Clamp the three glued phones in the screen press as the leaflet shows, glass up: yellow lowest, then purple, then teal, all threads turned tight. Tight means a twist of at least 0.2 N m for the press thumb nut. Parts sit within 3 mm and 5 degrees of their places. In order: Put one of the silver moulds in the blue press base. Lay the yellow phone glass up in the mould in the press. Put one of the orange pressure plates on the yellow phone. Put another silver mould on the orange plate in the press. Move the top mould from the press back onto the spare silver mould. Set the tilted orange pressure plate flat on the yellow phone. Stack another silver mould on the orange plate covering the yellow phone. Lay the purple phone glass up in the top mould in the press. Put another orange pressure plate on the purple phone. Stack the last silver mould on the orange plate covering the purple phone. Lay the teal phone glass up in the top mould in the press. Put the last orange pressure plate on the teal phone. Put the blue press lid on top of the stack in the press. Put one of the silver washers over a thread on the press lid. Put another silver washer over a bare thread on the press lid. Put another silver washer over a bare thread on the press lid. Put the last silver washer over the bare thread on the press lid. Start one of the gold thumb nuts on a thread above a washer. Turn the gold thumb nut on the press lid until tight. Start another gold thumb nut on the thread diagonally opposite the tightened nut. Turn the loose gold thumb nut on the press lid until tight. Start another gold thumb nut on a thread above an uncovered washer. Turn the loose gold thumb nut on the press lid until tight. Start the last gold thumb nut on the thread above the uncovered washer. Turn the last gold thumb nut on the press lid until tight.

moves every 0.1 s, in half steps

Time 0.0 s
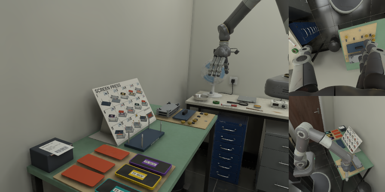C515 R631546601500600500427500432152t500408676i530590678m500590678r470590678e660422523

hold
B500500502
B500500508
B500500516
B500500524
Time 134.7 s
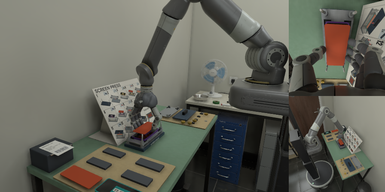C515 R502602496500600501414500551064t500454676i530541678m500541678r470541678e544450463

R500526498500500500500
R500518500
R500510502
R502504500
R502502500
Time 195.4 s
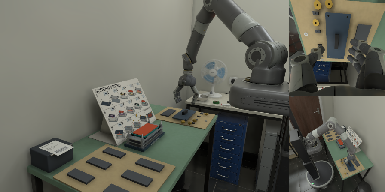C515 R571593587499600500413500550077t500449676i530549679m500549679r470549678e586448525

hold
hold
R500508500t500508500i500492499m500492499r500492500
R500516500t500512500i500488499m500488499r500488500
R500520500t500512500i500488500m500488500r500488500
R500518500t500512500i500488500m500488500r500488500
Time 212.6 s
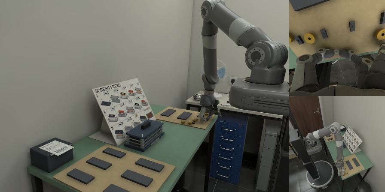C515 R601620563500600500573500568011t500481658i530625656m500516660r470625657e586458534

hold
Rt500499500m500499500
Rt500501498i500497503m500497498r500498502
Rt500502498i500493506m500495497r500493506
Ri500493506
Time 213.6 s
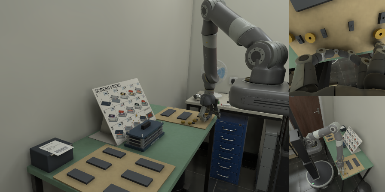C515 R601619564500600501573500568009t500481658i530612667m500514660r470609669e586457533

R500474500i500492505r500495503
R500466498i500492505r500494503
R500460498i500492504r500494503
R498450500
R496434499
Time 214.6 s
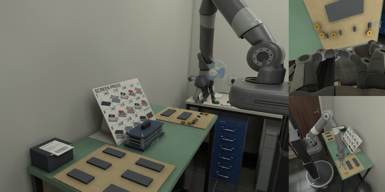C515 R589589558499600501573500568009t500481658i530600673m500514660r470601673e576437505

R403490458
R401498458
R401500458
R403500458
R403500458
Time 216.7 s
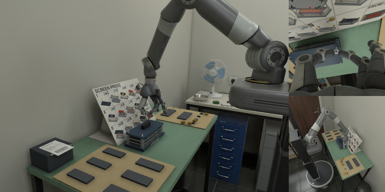C515 R508596522500600501573500568009t500481658i530600673m500514660r470601673e542454465

hold
hold
R500508502
R500516502
R500520502
R502518500
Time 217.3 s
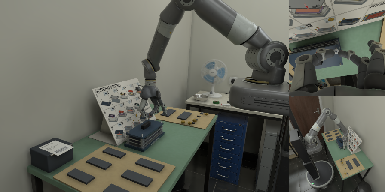C515 R508599523500600501573500568009t500481658i530600673m500514660r470601673e540455466

R502514500
R500508500
R498508500
R500510500
R500510500
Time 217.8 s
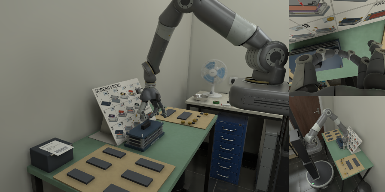C515 R508602522500600500573500568009t500481658i530600673m500514660r470601673e539457467

R500510500t500504498i500500501m500496499
R500508500
R500506502
hold
hold
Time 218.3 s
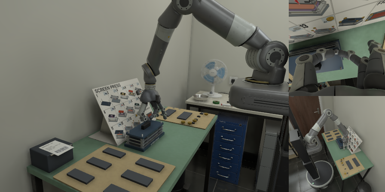C515 R508604523500600501573500568007t500483657i530601674m500513660r470601673e538458468

Rm500495498
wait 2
Rt500501500m500498499
R500498500t500500499m500501500
R500494500t500498500m500502500
R502486500t500497500m500503500
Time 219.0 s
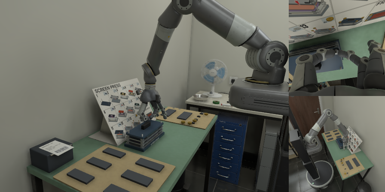C515 R508603523500600501573500568008t500482657i530600674m500513660r470601673e539458467

R504470501t500495500m500505500
R508454511t500494501i500507496m500506500r500507496
R519446534t500497500i500515490m500505500r500514492
R535450560i500516490r500516490
R546468580i500515489r500514490
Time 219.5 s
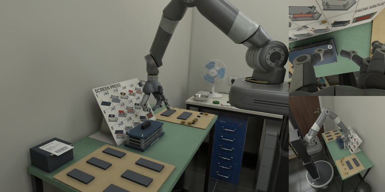C515 R512592530499600501573500568019t500477658i530613666m500520660r470613666e544451469

R553488589i500510492r500511492
R554500591
R554502591r500504496
R556500591i500505496r500502498
R555498589500500500500
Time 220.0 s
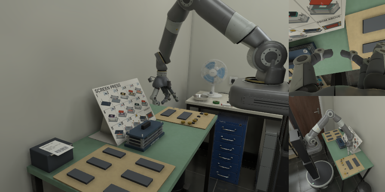C515 R527590555500600500573500568020t500477657i530620661m500520660r470623658e548452487

R553498589i500505496
R554500591
R554500591
R553500589i500502498
R555500589
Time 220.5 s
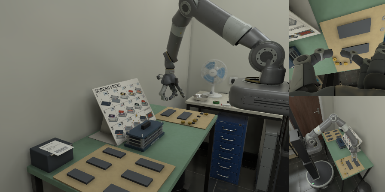C515 R542590580500600500573500568020t500477658i530623659m500520660r470624657e553457506

R556500591e519532558
R554500591e521534558
R553502589
R555506589
R553512589
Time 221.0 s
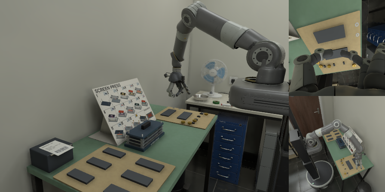C515 R558591606500600500573500568020t500477658i530623659m500520660r470624657e560467523

R551526586
R546542578
R538562563
R529574546
R516566524
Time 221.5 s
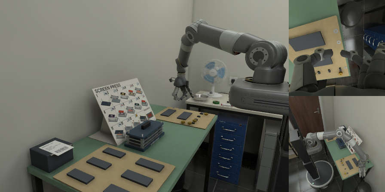C515 R569604625500600499573501568020t500477658i530623659m500520660r470624657e570486540

R503548508
R498526500
hold
hold
hold
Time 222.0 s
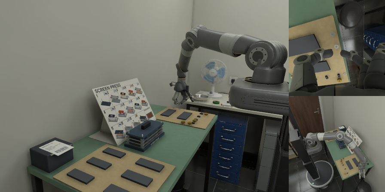C515 R570611626500600500573500568020t500477658i530623659m500520660r470624657e571491542

hold
hold
hold
R500510500
R502522500
R502530500
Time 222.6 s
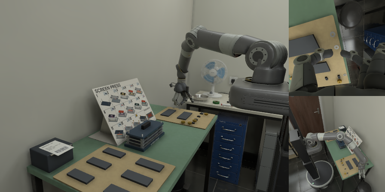C515 R570614626500600500573500568020t500477658i530623659m500520660r470624657e571492542

R500528500
R500524498
R498518500
R498514500
R500512500
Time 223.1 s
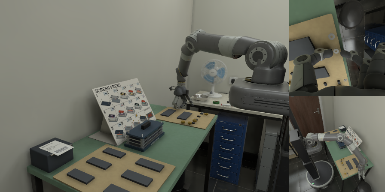C515 R570620626500600500573500568020t500477658i530623659m500520660r470624657e571497543

hold
hold
hold
Rt500505500i500502498m500495500
hold
hold
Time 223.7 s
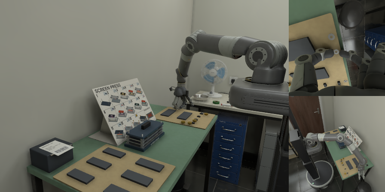C515 R570620626500600500573500568013t500480657i530622659m500516660r470624657e571497543

Rt500504500m500496500
hold
Rt500499500m500500501
Rt500500499i500501499m500497498r500498502
Rt500501498i500497502m500495497r500493506
Ri500494505r500493506
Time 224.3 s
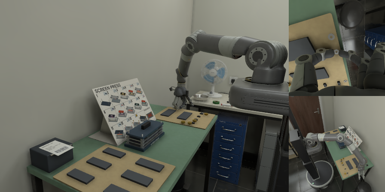C515 R570620626500600500573500568011t500481657i530618663m500515660r470621660e571497543

R500496498t500503499i500494505m500495498r500492506
R500492498i500496503r500492506
R500486500i500497502r500492506
R500480500r500492505
R498472502i500498502r500492505
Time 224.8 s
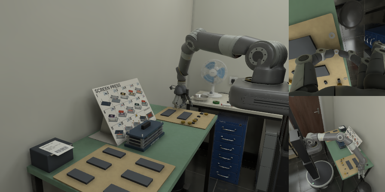C515 R570617626500600500573500568010t500481658i530612668m500515660r470608669e571495543

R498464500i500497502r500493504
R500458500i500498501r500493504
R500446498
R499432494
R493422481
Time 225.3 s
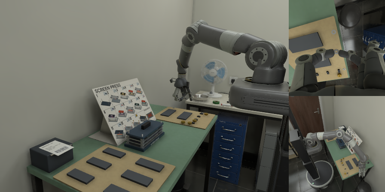C515 R570602625500600501573500568010t500481658i530604673m500515660r470601673e570485540

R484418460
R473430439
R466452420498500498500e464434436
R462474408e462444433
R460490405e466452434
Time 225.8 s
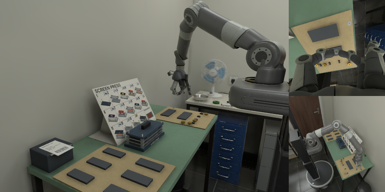C515 R561588605500600501573500568010t500481658i530604673m500515660r470601674e563465524

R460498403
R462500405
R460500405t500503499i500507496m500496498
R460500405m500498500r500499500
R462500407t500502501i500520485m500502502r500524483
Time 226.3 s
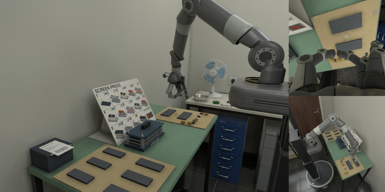C515 R550588578500600501573500568002t500484657i530610669m500510658r470601673e556454506

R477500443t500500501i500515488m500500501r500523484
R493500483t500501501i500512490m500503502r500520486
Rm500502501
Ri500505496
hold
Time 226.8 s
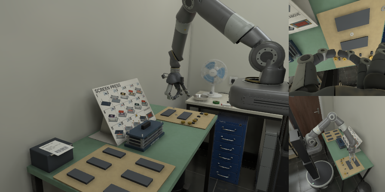C515 R548588574500600500573500568004t500485658i530624658m500512660r470625657e555451501

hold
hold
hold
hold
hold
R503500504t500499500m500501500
